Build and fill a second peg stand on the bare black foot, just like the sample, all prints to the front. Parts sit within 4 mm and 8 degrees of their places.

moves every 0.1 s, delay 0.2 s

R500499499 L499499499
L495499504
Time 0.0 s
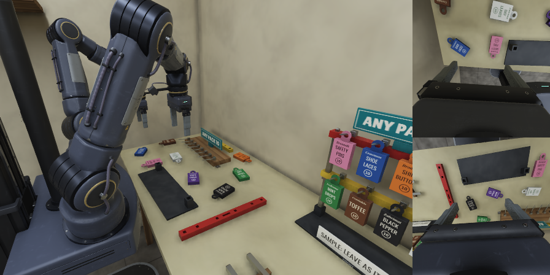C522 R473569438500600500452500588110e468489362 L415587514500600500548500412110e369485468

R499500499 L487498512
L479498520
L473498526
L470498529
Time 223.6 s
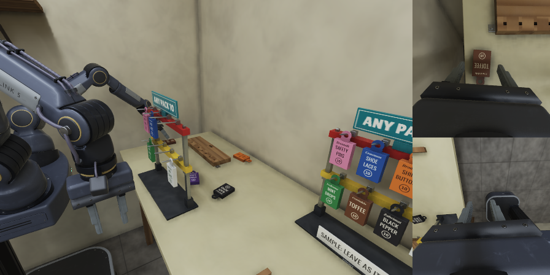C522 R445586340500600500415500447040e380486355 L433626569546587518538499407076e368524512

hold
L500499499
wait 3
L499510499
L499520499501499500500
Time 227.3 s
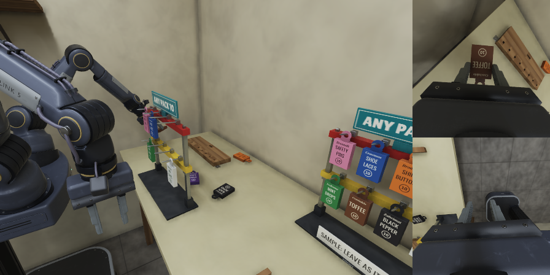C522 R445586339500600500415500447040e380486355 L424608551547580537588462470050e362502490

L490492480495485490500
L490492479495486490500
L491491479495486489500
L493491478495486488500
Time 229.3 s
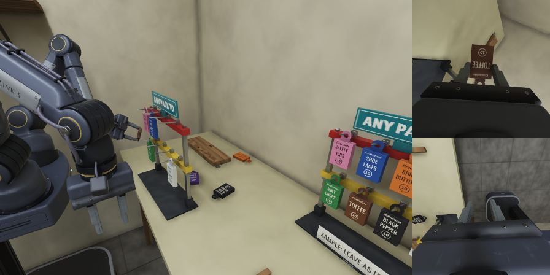C522 R445586339500600500415500447040e380486355 L412595497563555555510424565050e351497497

L501499467489491486500
L502499466489491487500
L503499466489492487500
L505500465488492487500
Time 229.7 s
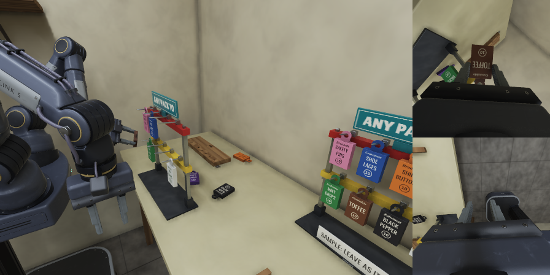C522 R445586339500600500415500447040e380486355 L412595481566551555484438577050e359500490

L506501465488493488500
L508501465488493489500
L509502463487493488500
L513503462486494488500
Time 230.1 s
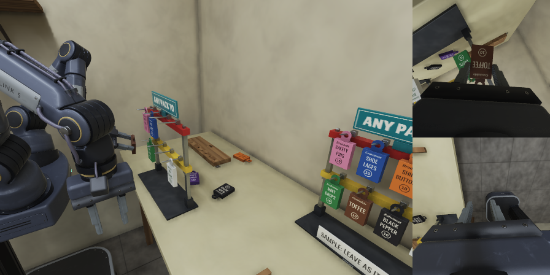C522 R445586339500600500415500447040e380486355 L414595468568549554467455583050e367504481

L516503464486494489500
L522504465485494490500
L527506470485495490500e515518489
L527506484488497492500e512516499
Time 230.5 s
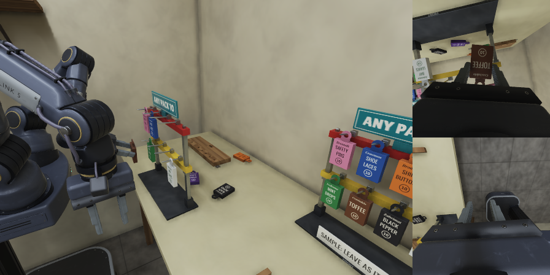C522 R445586339500600500415500447040e380486355 L422597449571549550451483586050e374511472

L524505496490498494500
L514502501494499496500
hold
hold
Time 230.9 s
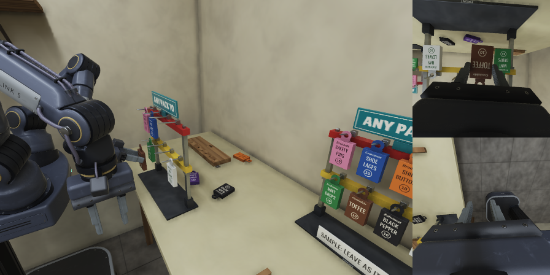C522 R445586340500600500415500447040e380486355 L432599445573550546447500585050e378516473

hold
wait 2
L503501504
L508503507
L511503508
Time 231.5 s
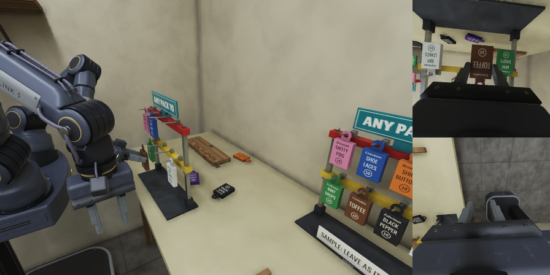C522 R445586339500600500415500447040e380486355 L433600445574550546447501585050e378516473

L512501508
L511500508500500500500
L511500509
L510501508
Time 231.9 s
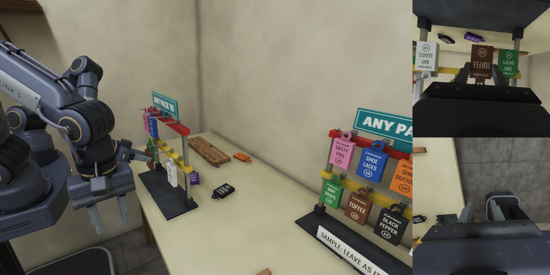C522 R445586339500600500415500447040e380486355 L439601449573550546447500585050e379517475

L509501507
L507501506
L504502504
L501502502
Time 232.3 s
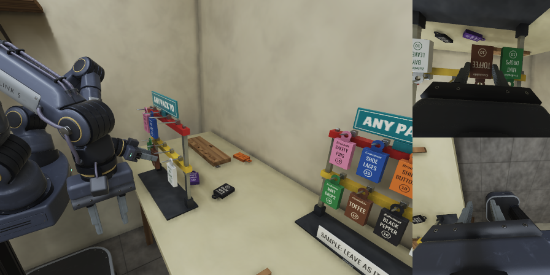C522 R445586339500600500415500447040e380486355 L443602452573550546447500585050e379518477

L500500501
hold
hold
L499499500500500500510
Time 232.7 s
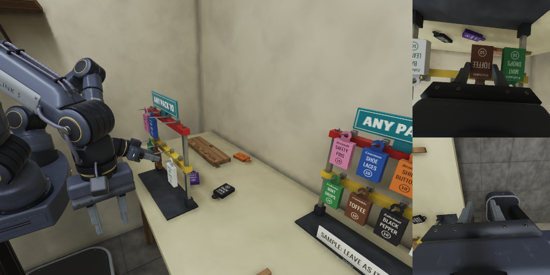C522 R445586339500600500415500447040e380486355 L444602452573550546447500585050e379519477

hold
hold
L498499500
hold
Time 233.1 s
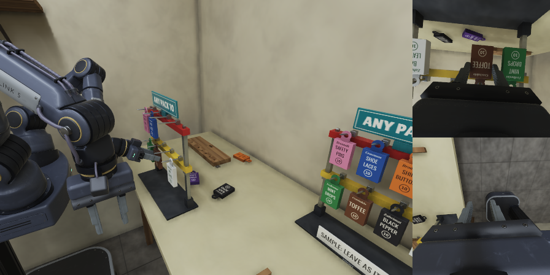C522 R445586339500600500415500447040e380486355 L444602452573550546447500585060e379519477

hold
hold
hold
L488496493
L477493486
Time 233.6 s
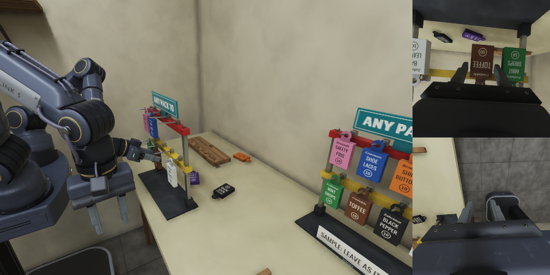C522 R445586339500600500415500447040e380486355 L444602452573550546447500585060e379519477

L475493485501503502500
L478495487502507504500
L478498490502512506500
L476501493502515507500
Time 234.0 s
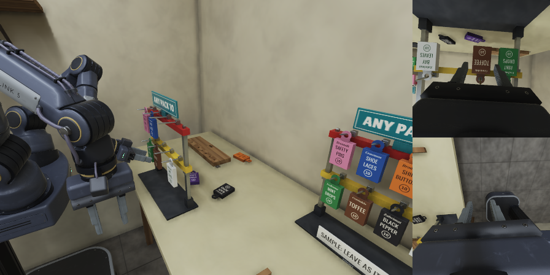C522 R445586339500600500415500447040e380486355 L433600445575552541453497588060e377515475

L476504499502516507500
L477507503502517508500
L480509508501517508500
L485511512500516508500
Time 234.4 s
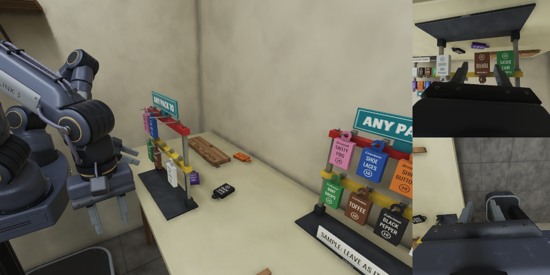C522 R445586339500600500415500447040e380486355 L423602445577560524478490597060e372510482

L489512516500517508500
L492510518500517507500
L493508519500517507500
L493507521500517507500
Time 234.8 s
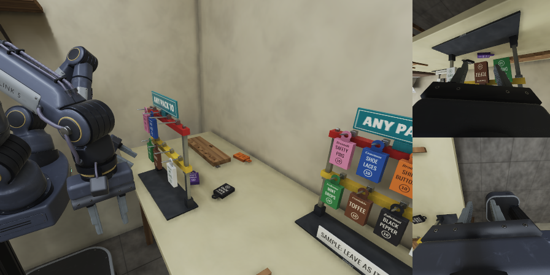C522 R445586339500600500415500447040e380486355 L420607451574567508501488599060e365507496

L494504522499517507500
L493503524499518507500
L492501524498518506500
L491500524498517505500
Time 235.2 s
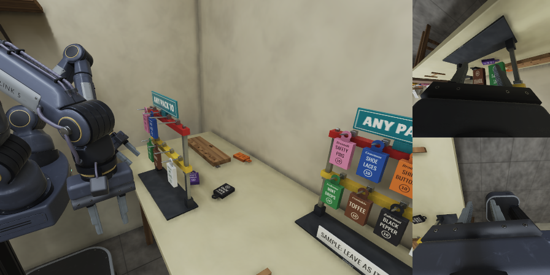C522 R445586339500600500415500447040e380486355 L417609462564575487531490595060e352504508

L489499524498518505500
L489499524497518505500
L488499525497517505500
L487498526497518504500
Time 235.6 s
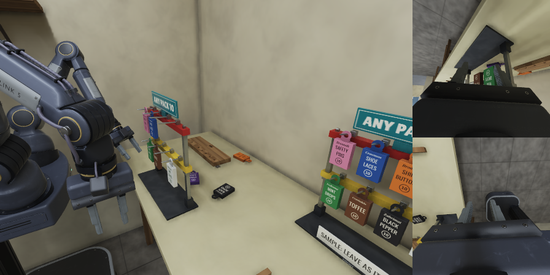C522 R445586339500600500415500447040e380486355 L414609472554579470553496585060e341501515

L485498526496518504500
L485498527496518503500
L484497528496518502500
L483497528496518502500
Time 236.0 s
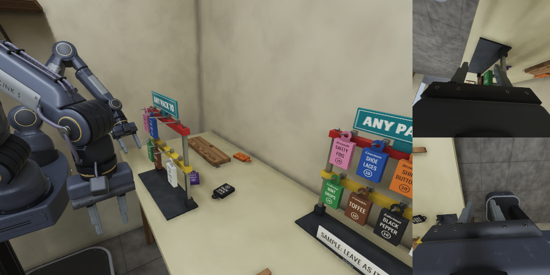C522 R445586340500600500415500447040e380486355 L408608485538579452576503565060e335502519

L482497529496518501500
L482497530496518500500
L482497531496518498500
L481498532496518497500
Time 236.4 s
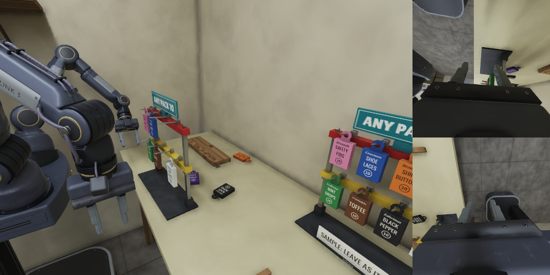C522 R445586340500600500415500447040e380486355 L401607497524577440589507545060e333506525

L480498533496518496500
L480498532497517496500
L483499527498514496500
L486499521498511496500e496513511
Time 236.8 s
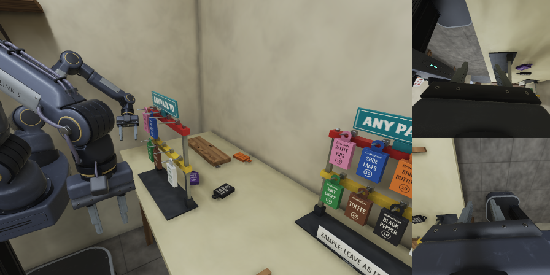C522 R445586340500600500415500447040e380486355 L393606512511572432598504519060e331513531

L492500511499506498500
hold
hold
hold
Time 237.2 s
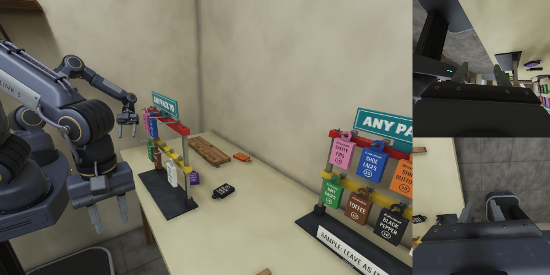C522 R445586340500600500415500447040e380486355 L390606518506571429600500508060e330516534

L499499500
B502498500
B508492500
B516484500
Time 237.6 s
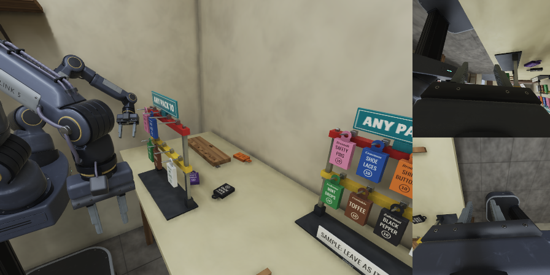C522 R445586339500600500415500447040e380486355 L390606518506571429600500509060e331516534

B525476500
B533468500
B538462500
B542459500
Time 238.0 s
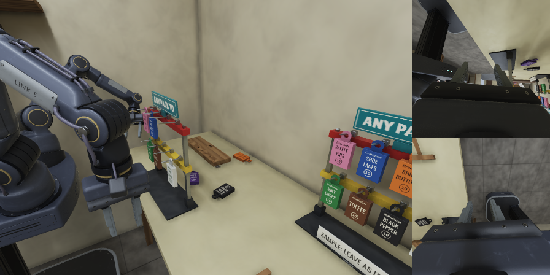C522 R462586335500600500415500447040e395486351 L407606513506571429600500509060e345516530

B546455500
B546455500
B545456500
B542458500
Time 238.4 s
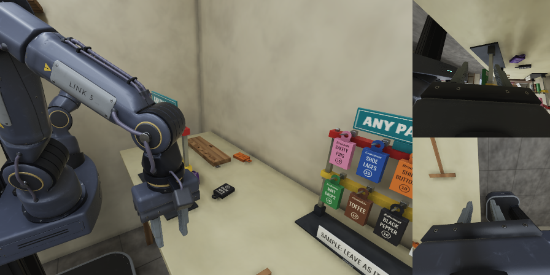C522 R485586329500600500415500447040e420486344 L430606507506571429600501509060e370516523

B536464500
B531470500
B524476500
B516484500
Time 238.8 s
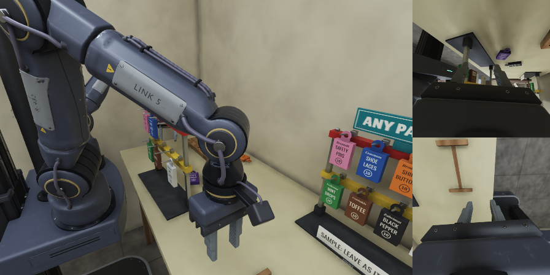C522 R509586322500600500415500447040e442486338 L454606500506571430600501509060e392516516

hold
hold
hold
hold
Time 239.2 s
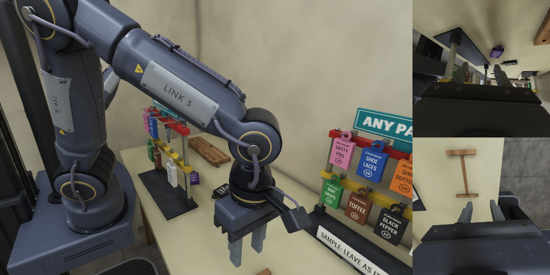C522 R512586321500600500415500447040e447486336 L457606499506571430600500509060e398516515

hold
L507504489
L514509477499500500516
L521513468
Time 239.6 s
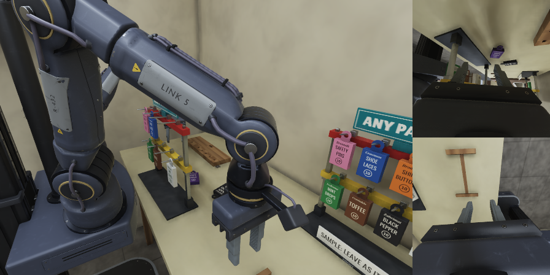C522 R512586321500600500415500447040e448486336 L460608495506570429600501509060e399516515

L525515464499500501500
L526518461
L525519462
L526519462501500499500
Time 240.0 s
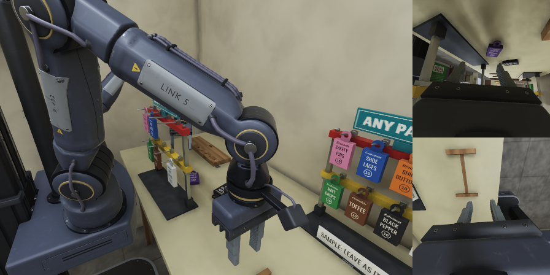C522 R512586321500600500415500447040e448486336 L470615480504569428600502508076e409521514

L526519464
L519519472501500499500
L511517483501500498500
L505511493
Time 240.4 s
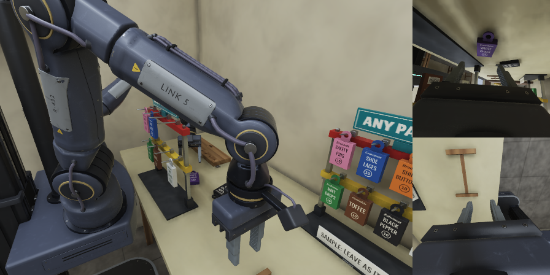C522 R512586321500600500415500447040e448486336 L480624466505570429600501508076e420527510

L501503498
hold
hold
L498510500501499500500
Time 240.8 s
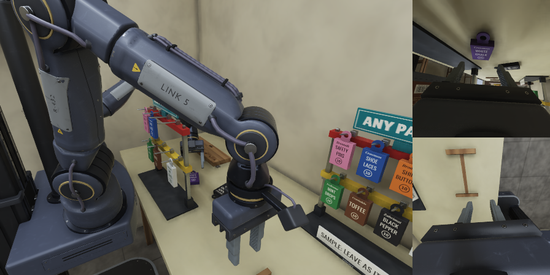C522 R512586321500600500415500447040e448486336 L481626464506570429600500508076e422529510

L498520500
L498524500e505520506
L499520501
L499512500
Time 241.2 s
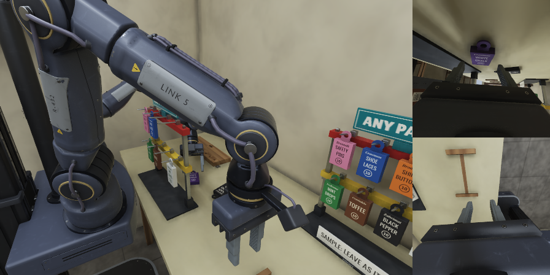C522 R512586321500600500415500447040e448486336 L480634464506571430600500509076e423533511

hold
L499500500
L499500500500499500471
hold
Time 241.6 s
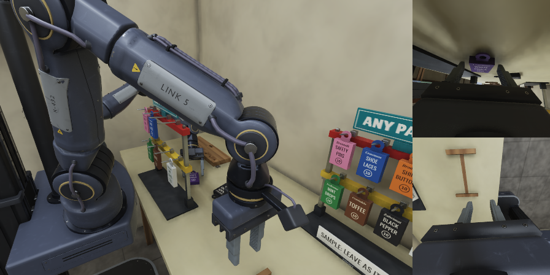C522 R512586321500600500415500447040e447486336 L480636464506571430600500509076e424536512

L499499500500500500500
hold
hold
hold
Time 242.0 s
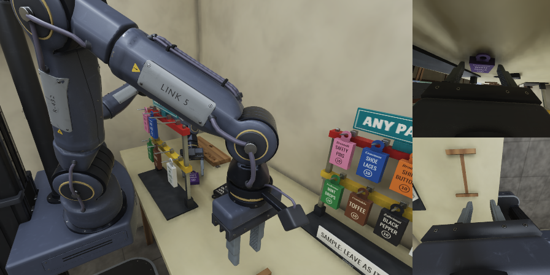C522 R512586321500600500415500447040e447486336 L480636464506571430600500509064e424536512

hold
hold
L499499500500500500495
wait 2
L499490500
L499480500
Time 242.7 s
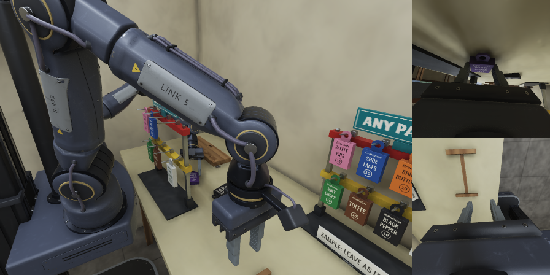C522 R512586321500600500415500447040e447486336 L480636464506571430600500509050e424536512

L499471500
L499467500
L499470500
L499477500
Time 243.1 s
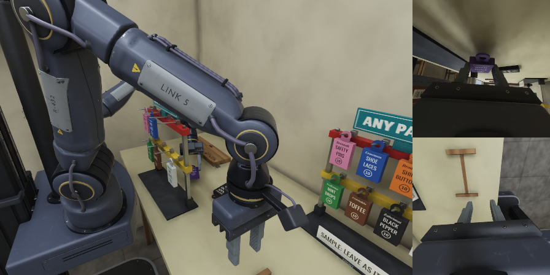C522 R512586321500600500415500447040e447486336 L480625465507571430600500510050e421528510

L499488499
hold
hold
hold
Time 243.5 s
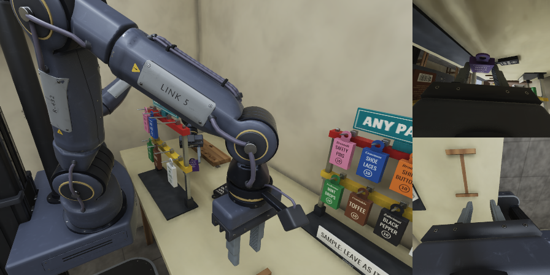C522 R512586321500600500415500447040e447486336 L480619464506571430600500509050e419524509

R498499500
hold
R499497500e501497500 L499497500e500499501
R499490500e501491500 L499490500e500493501
R499482500e501484500 L499482501e500484501
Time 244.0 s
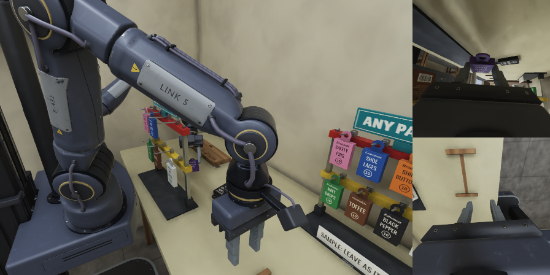C522 R512586321500600500415500447040e447485336 L480619464506571430600500509050e419523509

R499476500e500479500 L499476500e500479500
R499474500e499478500 L499474500e500477499
R499475500e499479500 L499476500e500478499
R499480500e501480500 L499480500e501481500
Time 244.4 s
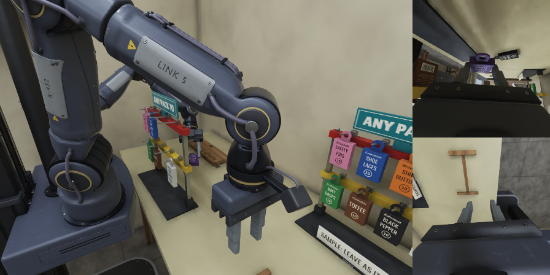C522 R512576321500600500415500447040e447477336 L480609465506571430600500509050e418515509

R499486500e505481501 L499486500e503485501
L499494500
L499499500
hold
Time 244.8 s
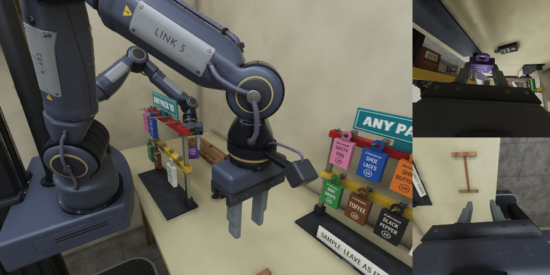C522 R512571321500600500415500447040e448470336 L480603465506571430600500509050e419508509

hold
hold
L499484501502503501500
L500468502504507502500
